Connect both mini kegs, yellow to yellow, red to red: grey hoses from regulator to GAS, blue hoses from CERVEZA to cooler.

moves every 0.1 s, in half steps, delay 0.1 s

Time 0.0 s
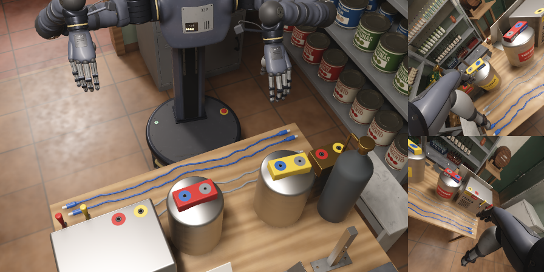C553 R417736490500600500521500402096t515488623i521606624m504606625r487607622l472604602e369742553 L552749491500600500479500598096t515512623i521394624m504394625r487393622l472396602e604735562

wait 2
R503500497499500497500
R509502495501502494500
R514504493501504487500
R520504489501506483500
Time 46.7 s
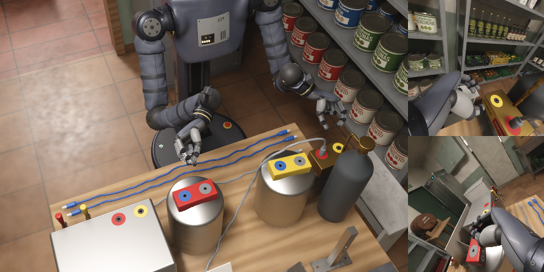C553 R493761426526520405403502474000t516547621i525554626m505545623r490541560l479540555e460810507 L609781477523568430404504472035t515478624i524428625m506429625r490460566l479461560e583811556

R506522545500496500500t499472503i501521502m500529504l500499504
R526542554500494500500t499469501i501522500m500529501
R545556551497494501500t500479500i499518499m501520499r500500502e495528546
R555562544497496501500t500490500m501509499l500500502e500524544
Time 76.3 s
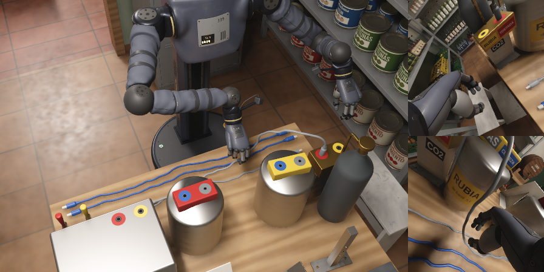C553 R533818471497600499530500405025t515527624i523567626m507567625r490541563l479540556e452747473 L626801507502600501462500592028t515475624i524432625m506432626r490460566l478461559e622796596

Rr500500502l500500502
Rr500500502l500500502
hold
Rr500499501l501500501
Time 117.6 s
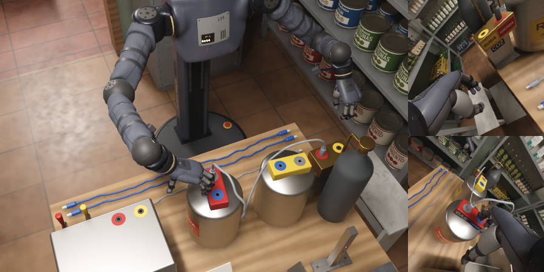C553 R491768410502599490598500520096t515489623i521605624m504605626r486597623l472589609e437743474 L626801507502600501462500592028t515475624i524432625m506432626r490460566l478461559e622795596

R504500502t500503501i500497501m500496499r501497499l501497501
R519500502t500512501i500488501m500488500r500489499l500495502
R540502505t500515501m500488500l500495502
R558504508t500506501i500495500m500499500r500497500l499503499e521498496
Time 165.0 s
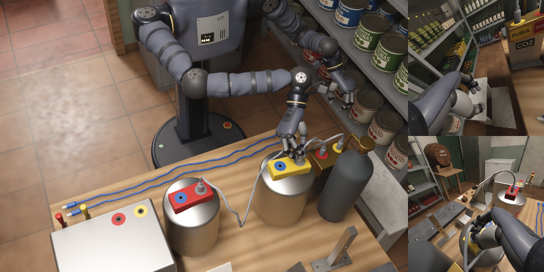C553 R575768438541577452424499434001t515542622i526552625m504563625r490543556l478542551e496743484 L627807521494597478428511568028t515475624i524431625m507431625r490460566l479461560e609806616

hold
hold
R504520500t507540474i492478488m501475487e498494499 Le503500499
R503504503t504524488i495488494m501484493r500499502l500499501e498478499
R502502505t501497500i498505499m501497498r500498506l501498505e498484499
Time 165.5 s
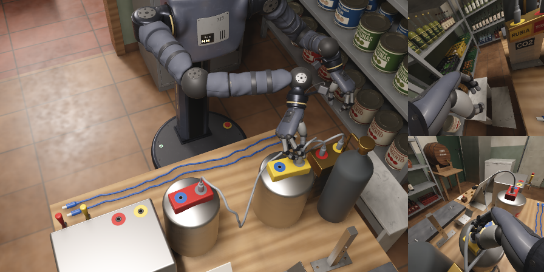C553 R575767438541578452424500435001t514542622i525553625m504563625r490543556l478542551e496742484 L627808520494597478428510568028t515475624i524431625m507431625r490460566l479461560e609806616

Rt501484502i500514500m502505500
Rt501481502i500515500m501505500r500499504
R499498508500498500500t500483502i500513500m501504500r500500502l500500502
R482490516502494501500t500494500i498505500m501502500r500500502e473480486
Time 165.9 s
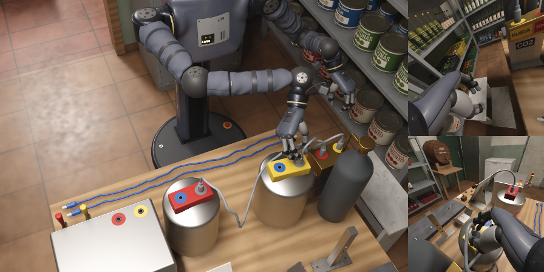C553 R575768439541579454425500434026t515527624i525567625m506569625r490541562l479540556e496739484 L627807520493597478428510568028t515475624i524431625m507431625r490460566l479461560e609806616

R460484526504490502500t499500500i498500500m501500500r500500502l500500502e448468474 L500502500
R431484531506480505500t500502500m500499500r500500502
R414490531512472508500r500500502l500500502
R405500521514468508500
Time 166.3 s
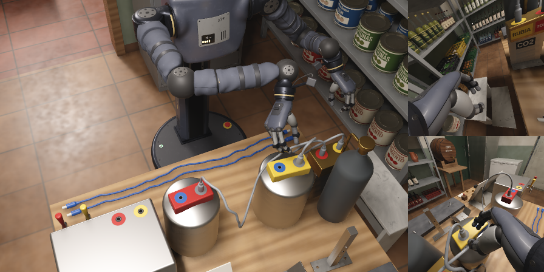C553 R565765445543581461433501426029t515525624i523569625m506569625r490541564l478540558e485735479 L628808520493597478428510568028t515475624i524431625m507431625r490460566l479461560e609806616

R406508510514468508500r500499501
R407516502514466508500r500499501l501499501e375508481
R407520498511466509500e379506492
R404524494511466509500e381514501
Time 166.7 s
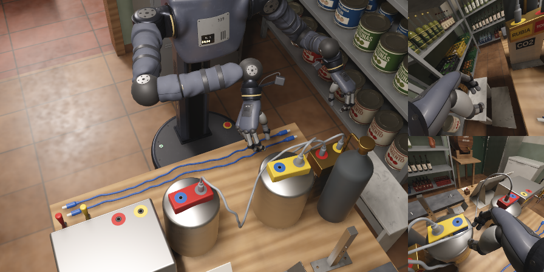C553 R545767448546587480453505412029t515525624i523569625m506569625r490540566l479539560e459737473 L627808520493597478428510568028t515475624i524431625m507431625r490460566l479461560e609806616

R404526494511466509500
R402528493508466510500
R402530493508468512500 L499502502
R402532493508468512500
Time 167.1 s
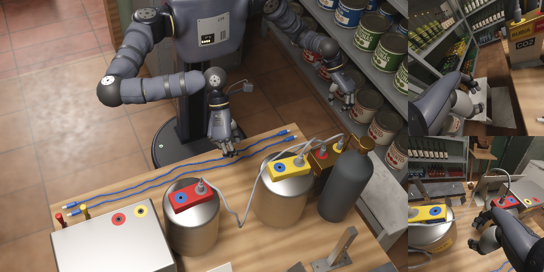C553 R523773448542591498476509403029t515525624i523569625m506568625r490540566l479539560e432740476 L627808520493597478428510568028t515475624i524431625m507431625r490460566l479461560e609806616

R404532494506468511500
R403532496506468511500
R401530497506468511500
R401530497504468511500
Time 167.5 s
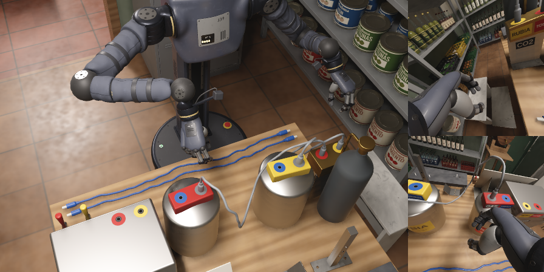C553 R502780447533594511498512401029t515525624i523569625m506568625r490540566l479539560e410744485 L627808520493597478428510568028t515475624i524431625m507431625r490460566l479461560e609806616

R402528500503468512500
R403528502503468512500
R406524504504470511500
R421520504505474509500
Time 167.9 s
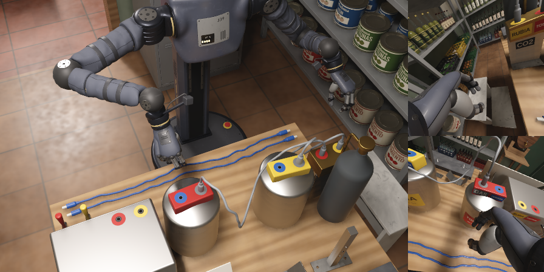C553 R480787448521596520521516403029t515525624i523569625m506568625r490540566l479539560e394746498 L627808520493597478428510568028t515475624i524431625m507431625r490460566l479461560e609806616

R442514502503480508500
R471508502502488505500
hold
hold
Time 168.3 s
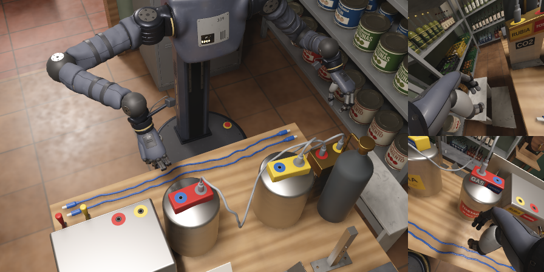C553 R469789449514596525532519407029t515525624i523569625m506569625r490540566l479539560e388745506 L627808520493597478428510568028t515475624i524431625m507431625r490460566l479461560e609806616

R500498500
B500500499
B496500490
B490500474
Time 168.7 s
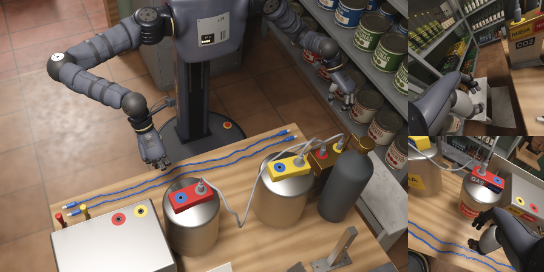C553 R469789449514596525531519407029t515525624i523569625m506569625r490540566l479539560e388745506 L627808520493597478428510568028t515475624i524431625m507431625r490460566l479461560e609806616

R497500503 L497500501501502498500 B484501455
B479501441
L496496500 B476501435
B477502435
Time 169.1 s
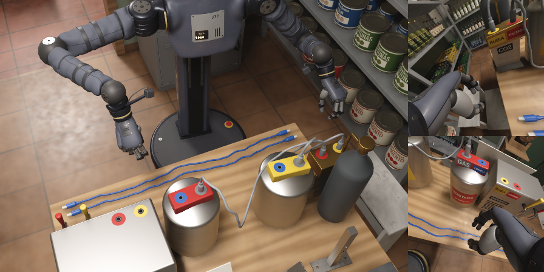C553 R447789461517596523519519404029t515525624i523569625m506569625r490540566l479539560e377745525 L614808511491598480438510578028t515475624i524431625m507431625r490460566l479461560e609806610

R502498501500502500500 B479501441
B484501455
R503500499500500500500 B490501473
L504502500
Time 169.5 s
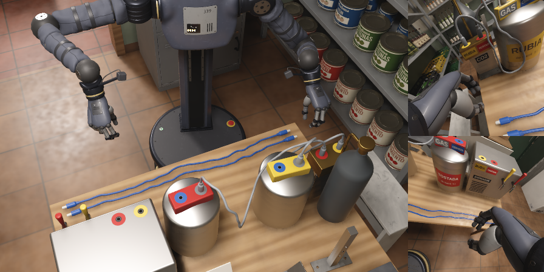C553 R425789480521596519503519402029t515525624i523569625m506568625r490540566l479539560e364745555 L597808502488598481451511587028t515475624i524431625m507431625r490460566l479461560e608806599

R505502494 L504502500
hold
hold
hold
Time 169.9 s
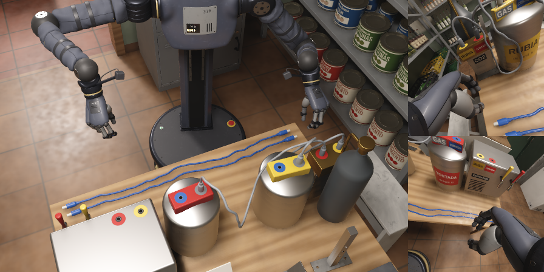C553 R425789479521596519502519402029t515525624i523569625m506569625r490540566l479539560e363745558 L597808501488598482452510587028t515475624i524431625m507431625r490460566l479461560e607806599

hold
hold
hold
R489514482497496501500 L499508502503500499500 B500500500
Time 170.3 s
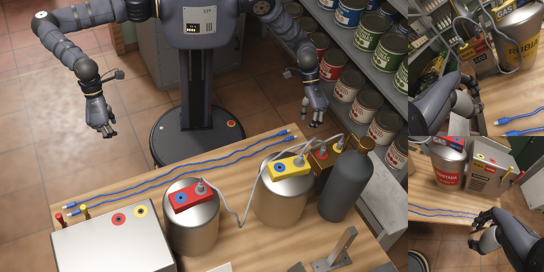C553 R425789480521596519502519402029t515525624i523569625m506568625r490540566l479539560e363745558 L597808502488598482452510587028t515475624i524431625m507431625r490460566l479461560e607806599

R473528464496492505500 L495518506505500498500
R457542444495490506500 L494528508506500496500
R451550430493486506500 L494538508509500495500
R446552425493486506500 L491546511511500494500
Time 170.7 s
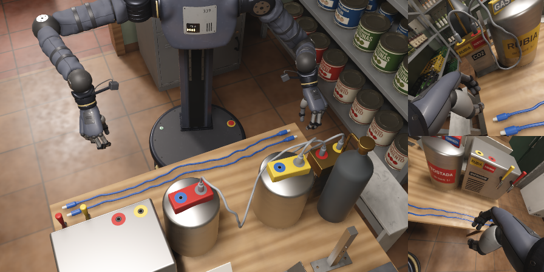C553 R418796470517597518508516402029t515525624i523569625m506568625r490540566l479539560e364747555 L596812503490598485452508587028t515475624i524431625m507431625r490460566l479461560e607806600

R441550425493486506500 L489548515514500493500
R441548427490486507500 L483542523512502492500
R438550428490486508500 L476534529510506492500
R436552432490486508500 L475526531509510491500
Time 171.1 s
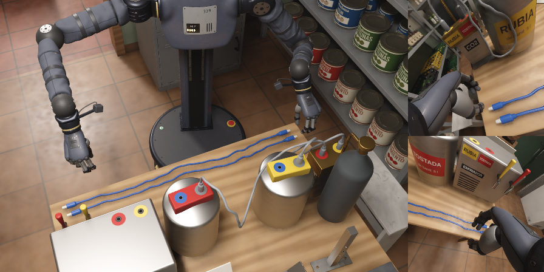C553 R405807454511598514518512402029t515525624i523569625m506568625r490540566l479539560e368751548 L593822508496600494453503588028t515475624i524431625m507431625r490460566l479461560e605807602

R438552433488486508500 L480520524508512493500
R442558434485484509500 L486518516507510494500
R447562437484484510500 L494516508504506495500
R459558444486484511500 L498514504502504496500
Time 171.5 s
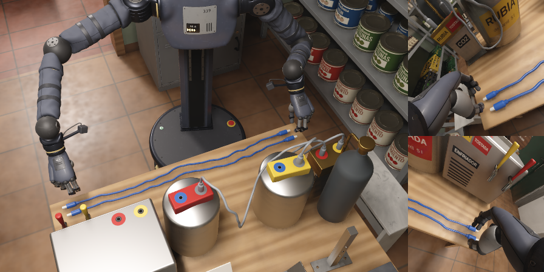C553 R391819440504600506529505404029t515525624i523569625m506568625r490540566l479539560e375757539 L590827512501600500460501592028t515475624i524431625m507431625r490460566l479461560e606806606

R476550456490486508500 L502510501501504498500
R490534474491490505500 L503508499
R498518486494496504500 L503506499502500501500
R500508496
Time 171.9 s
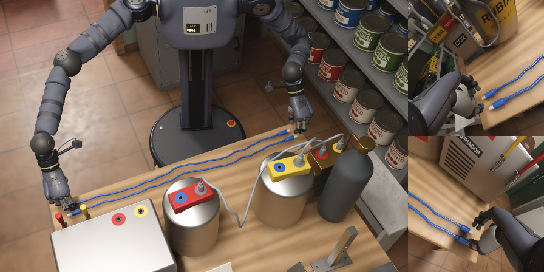C553 R386828431498600500537500407029t515525624i523569625m506568625r490540566l479539560e383764530 L590829512502600501462500592028t515475624i524431625m507431625r490460566l479461560e606806607

hold
hold
hold
R508510493500498500500t500503499m500499499 L495510491t500496500i500502500m500501500l500500499
R517522488500496500500t501518496i500493499m500492498r500500498l500501498 L490524482t501486497i499507499m499506498r500500498l500500498
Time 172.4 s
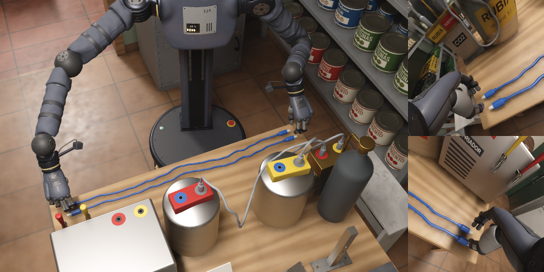C553 R386829431498600499537500407029t515525624i523569625m506568625r490540566l479539560e384765530 L590829512502600501462500592028t515475624i524431625m507431625r490460566l479461560e606806607

R519536487500496500500t500504499i500499500m500499500r500500499l500500499 L491538481t500494499i500503499m499503499r499500500l500500499
R516544490500496500500t502517495i499492498m500492498r500500498l500500498 L492542483t500503500i500499500m500500501
R511542494500496500500t499491502i500502501m500503501r500500501l500500501 L493540490499500497500r500500501l501500501
R506534496i501502501 L495534496t500506501
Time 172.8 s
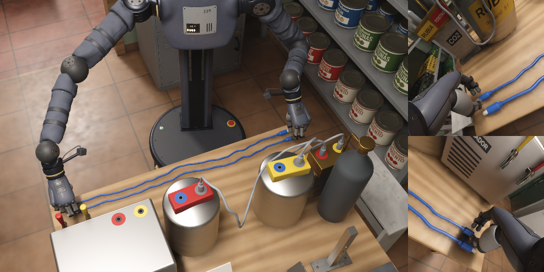C553 R389836428498600499540500408014t516536622i523565624m506564624r490540565l479539558e390768526 L588836509502600501462499592018t515468623i523435625m506435624r490460566l478461559e603809605

R503522499t499488503m500505502 L499522497
R500512500 L500512500
R498504499 L500506500
R500502500
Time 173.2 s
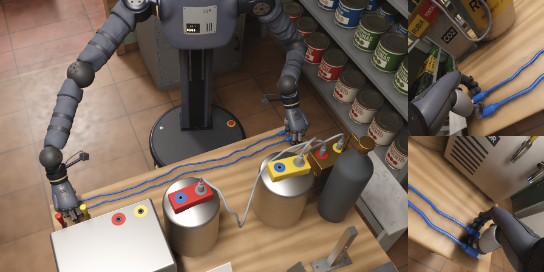C553 R390841428498600499541500409024t515528624i524567625m506567625r490540566l478539559e394771524 L588841508503600501462500592025t515473624i524433625m506433626r490460566l479461559e601810606

hold
hold
Rt500505500i500496500m500495500 Lt500496500i500504500m500506499
R500502500
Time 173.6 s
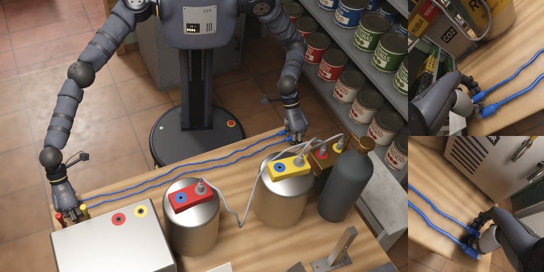C553 R390842428498600499541500409024t515527624i524567625m506567625r490540566l478539559e395771523 L588842508503600501462500592025t515473624i524433625m506434626r490460566l479461559e601810606

R500504500i500495500m500495500 L500502500t500496500i500504500m500505500
Rt500504500i500495500m500495500 L500504500t500496500i500504500m500504500
R500506500t500504500i500495500m500495500 Lt500496500i500504500m500504500
Rt500500499i500499500m500499500 Lt500498500i500504500m500499500
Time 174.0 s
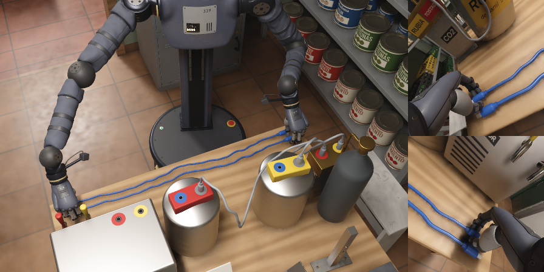C553 R390841428498600499540500409015t515531625i524562626m506561626r490540566l478539559e395771523 L588842508503600501462500592016t515470624i524439625m506440625r490460566l479461559e601810606

Rt501511496i499495498m500495497r500500499l500500499 Lt500501500i500505500m500499500
R500506500t502522492i498491496m499490494r500500497l501500497 Lt501489497i499504499m499506498r500500499l500500499
Rt503529488i497487495m499486493 L500504500t502477492i498509496m499511495r500500497l500500497
Rt503528489m499487494r500500497l501501497 Lt503469487i498512494m499514493
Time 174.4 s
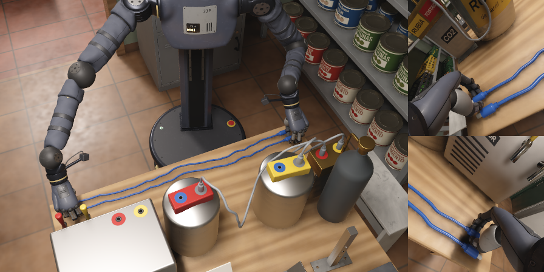C553 R390842428498600499541500409013t515532624i524560625m506560625r490540564l479539558e395771523 L588842508503600501462500592014t515470624i524441626m506441625r490460566l479461559e601810606

Ri498487495r500500497l501500498 L500502500t503470488i498513495r500500497l501500497
Rl500500498 Li498513495r500500497
Rr500500497l500500498 Lr500500497l501499498
Lr500500497l500500498
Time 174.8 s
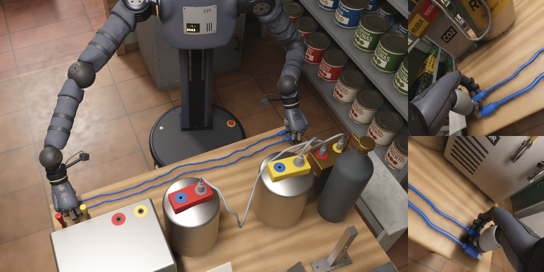C553 R390842428498600499541500409012t515533624i524560625m506560625r490540561l479540555e395771523 L588842508503600501462500592012t515468624i524441625m506441625r490460562l479461555e601810606

Rr500501497l500501498
R503490503498502499500 L500496500t503472488r500499497l500500498
R507466510498504495500 L497484501499500502500
R514442517494510489500r499501498l500501498 L493470501
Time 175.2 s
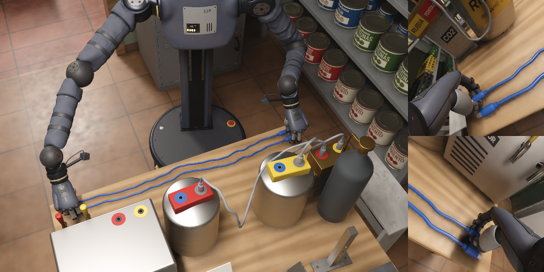C553 R391840428498600498540499408012t515533624i524560625m506560625r490541558l479541552e393771525 L588841508503600501462500592012t515468624i524441625m506441625r490460558l479460553e601810606

R527428523489518482500 L489460500497498503500r499499498l500499499
R534430526486524476500 L484456493496494505500
R538438522487526475500r500502499 L477454483495492506500
R541446516487524475500 L473456477494490508500r500498499l500499499
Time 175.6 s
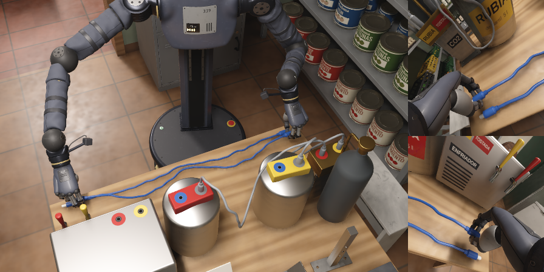C553 R397826433511599489525487404012t515533624i524560625m506560625r490542556l478542551e379766536 L584832507500600499459501591012t515468624i524441625m506441625r490459556l478459552e601810603

R540450514487524475500 L471460472494490508500
R540454514489526475500 L469462471492488507500
R539454511489526475500 L467464470492488507500
R538454508487524475500 L466466469491488509500
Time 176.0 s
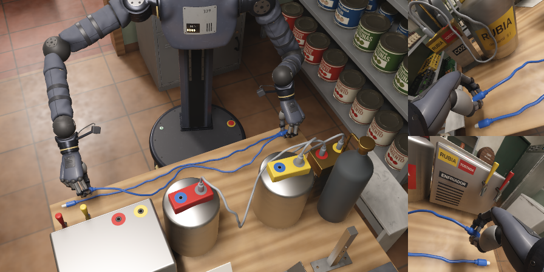C553 R406815435524594476503475403012t515533624i524560625m506560625r490543556l478542551e372762545 L578824501494600493451503587012t515468624i524441625m506441625r490457556l478458551e596814593

R539456506487524475500 L466466467490488508500
R540460505488526473500 L466468467490490507500
R536458503487526475500 L467468470490490507500
R537458501489526475500e502518505 L467466470490488507500
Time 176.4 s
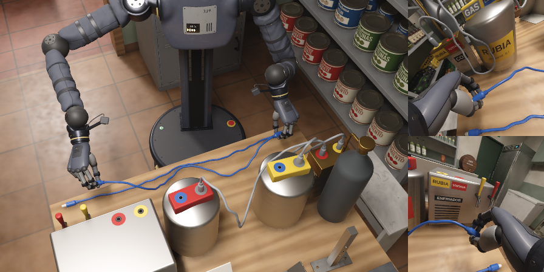C553 R415805436536585462480467408012t515533624i524560625m506560625r490543556l478542551e369763549 L570816494489598486444506583012t515468624i524441625m506441625r490457556l478458551e590817583

R538458499489526475500 L465464471489488506500
R537458495487526475500 L465464471487488505500
R536458494487526475500 L467464472487488505500
R534456493489526475500 L468462473487488505500
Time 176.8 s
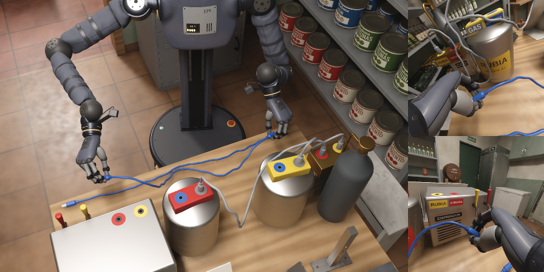C553 R423795435541574447457465417012t515533624i524560625m506560625r490543556l478542551e371768550 L562809487487596476436510576012t515468624i524441625m506441625r490457556l478458551e582818573

R535456491489526475500 L468462474488488503500
R536458488489526475500 L467460476488488503500e474492460
R534460487489526475500 L469458477486488502500
R533460484489526475500 L470458478486488502500
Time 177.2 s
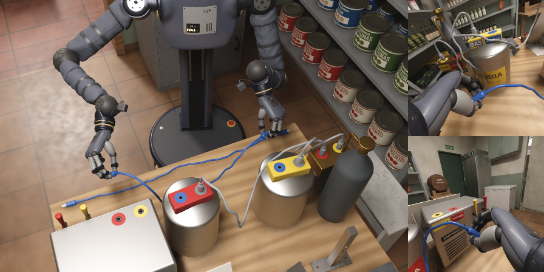C553 R430786432542562433436468430012t515533624i524560625m506560625r490543556l478542551e376776546 L555800481487593466429516569012t515468624i524441625m506441625r490457556l478458551e575817564

R532458482489526475500 L472456479486488502500
R531458479489526475500 L474454480485488500500
R530462476488526477500 L477456479483488499500
R529464474488526477500e561520457 L481460478483488499500
